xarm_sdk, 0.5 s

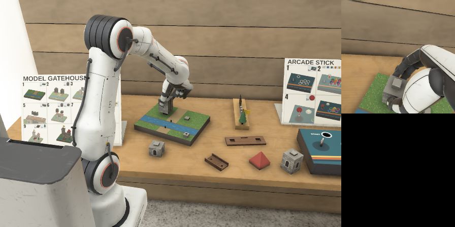R 679 -65 107, 12 40 -91, 96 -28 1, 45, tips 21 33 176, 34 99 178, 9 99 178, -15 61 79, -31 60 72. Base. Camera -521 -351 794, 83 18 -53, 21 -98 -1
arm.set_servo_cartesian([679.3, -64.7, 107.0, 179.6, -24.5, 74.0])
arm.set_gripper_position(280)
arm.move_thumb(21.2, 32.7, 176.4)
arm.move_index(33.8, 98.8, 177.9)
arm.move_middle(8.8, 98.8, 178.0)
arm.move_ring(-14.5, 61.1, 79.4)
arm.move_little(-31.4, 59.5, 71.9)
base.move(0.0, 0.0, 0.0)

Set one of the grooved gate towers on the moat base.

arm.set_servo_cartesian([678.5, -64.3, 100.8, 179.5, -23.4, 74.0])
arm.set_gripper_position(186)
arm.move_thumb(21.7, 49.8, 173.2)
arm.move_index(32.5, 91.3, 175.9)
arm.move_middle(8.5, 88.8, 175.0)
arm.move_ring(-14.9, 61.5, 78.8)
arm.move_little(-30.9, 59.5, 71.9)
base.move(0.0, -0.2, 0.0)
